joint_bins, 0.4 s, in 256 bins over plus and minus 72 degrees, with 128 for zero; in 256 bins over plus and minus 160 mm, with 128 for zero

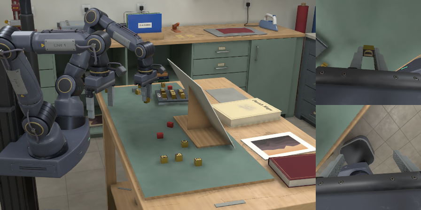R joints 1 -5 -4 90 -20 93 14, 341 -350 1094, -1 0 -100, -35 -94 0, 110. L joints -6 21 17 99 -29 71 1, 437 142 959, 2 3 -100, -54 -84 -4, 23. Torso joints 434. Base. Camera 636 -1588 1587, -8 93 -36, 100 9 0

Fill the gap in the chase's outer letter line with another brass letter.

128 128 128 128 128 128 128 255 153 124 126 121 127 125 61 0 128 128 128 128
